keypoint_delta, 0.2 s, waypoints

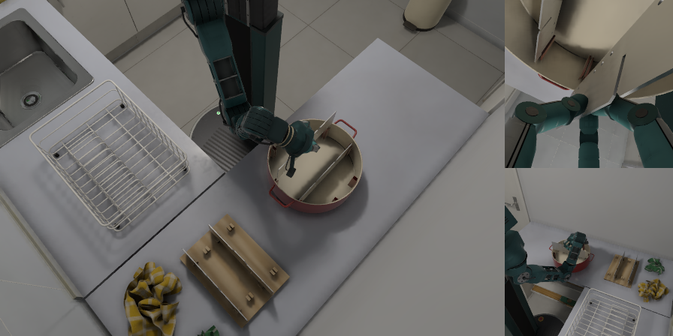R 156 946 495, 42 80 43, -72 1 69, 0, tips 0 -9 152, 5 3 151, -6 3 150. Base. Camera 1115, -1 92 39, 100 1 0

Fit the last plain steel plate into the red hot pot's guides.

R500506501522502476476503520t500527481i470483473m529483473 B500500500
